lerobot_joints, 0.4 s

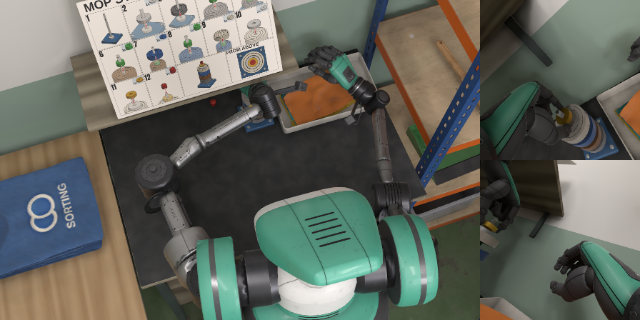R joints 46 5 5 45 115 -58 -105, 710 -119 134, 62 71 -34, 27 21 94, 20, tips 15 29 124, 21 64 125, 4 65 125, -12 64 122, -28 67 109. L joints 89 26 -85 91 34 -82 82, 629 57 170, 22 4 -98, -95 -24 -22, 18, tips 15 -23 124, 15 -68 126, 7 -44 69, -10 -41 62, -22 -41 56. Torso joints 250. Base. Camera -278 143 1709, 41 -1 -91, -12 -99 -4
{"right_j1.pos": 46.3, "right_j2.pos": 5.0, "right_j3.pos": 5.0, "right_j4.pos": 44.6, "right_j5.pos": 115.0, "right_j6.pos": -57.9, "right_j7.pos": -104.6, "right_grip.pos": 21, "right_thumb_x.pos": 14.9, "right_thumb_y.pos": 29.2, "right_thumb_z.pos": 124.4, "right_index_x.pos": 21.2, "right_index_y.pos": 64.1, "right_index_z.pos": 125.3, "right_middle_x.pos": 4.1, "right_middle_y.pos": 64.6, "right_middle_z.pos": 125.1, "right_ring_x.pos": -12.2, "right_ring_y.pos": 64.3, "right_ring_z.pos": 121.6, "right_little_x.pos": -27.7, "right_little_y.pos": 67.2, "right_little_z.pos": 109.2, "left_j1.pos": 88.9, "left_j2.pos": 26.1, "left_j3.pos": -85.3, "left_j4.pos": 91.1, "left_j5.pos": 34.1, "left_j6.pos": -81.6, "left_j7.pos": 82.0, "left_grip.pos": 18, "left_thumb_x.pos": 15.2, "left_thumb_y.pos": -23.4, "left_thumb_z.pos": 124.3, "left_index_x.pos": 15.2, "left_index_y.pos": -67.7, "left_index_z.pos": 125.8, "left_middle_x.pos": 6.6, "left_middle_y.pos": -44.4, "left_middle_z.pos": 68.6, "left_ring_x.pos": -9.9, "left_ring_y.pos": -41.1, "left_ring_z.pos": 62.0, "left_little_x.pos": -21.7, "left_little_y.pos": -40.6, "left_little_z.pos": 56.1, "t1.pos": 249.8, "forward.pos": 0.0, "left.pos": 0.0, "turn_left.pos": 0.0}

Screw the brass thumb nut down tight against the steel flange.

{"right_j1.pos": 46.3, "right_j2.pos": 5.0, "right_j3.pos": 5.0, "right_j4.pos": 44.6, "right_j5.pos": 115.0, "right_j6.pos": -57.9, "right_j7.pos": -104.6, "right_grip.pos": 21, "right_thumb_x.pos": 14.9, "right_thumb_y.pos": 29.1, "right_thumb_z.pos": 124.8, "right_index_x.pos": 21.3, "right_index_y.pos": 64.3, "right_index_z.pos": 125.3, "right_middle_x.pos": 4.1, "right_middle_y.pos": 64.7, "right_middle_z.pos": 125.1, "right_ring_x.pos": -12.2, "right_ring_y.pos": 64.5, "right_ring_z.pos": 121.7, "right_little_x.pos": -27.7, "right_little_y.pos": 67.1, "right_little_z.pos": 109.2, "left_j1.pos": 88.9, "left_j2.pos": 26.2, "left_j3.pos": -85.3, "left_j4.pos": 91.1, "left_j5.pos": 34.1, "left_j6.pos": -81.5, "left_j7.pos": 82.0, "left_grip.pos": 0, "left_thumb_x.pos": 7.4, "left_thumb_y.pos": -38.6, "left_thumb_z.pos": 122.3, "left_index_x.pos": 23.4, "left_index_y.pos": -54.2, "left_index_z.pos": 122.6, "left_middle_x.pos": 6.5, "left_middle_y.pos": -44.5, "left_middle_z.pos": 68.9, "left_ring_x.pos": -9.9, "left_ring_y.pos": -41.1, "left_ring_z.pos": 63.0, "left_little_x.pos": -20.9, "left_little_y.pos": -40.8, "left_little_z.pos": 55.4, "t1.pos": 249.7, "forward.pos": -0.1, "left.pos": -0.3, "turn_left.pos": 0.0}
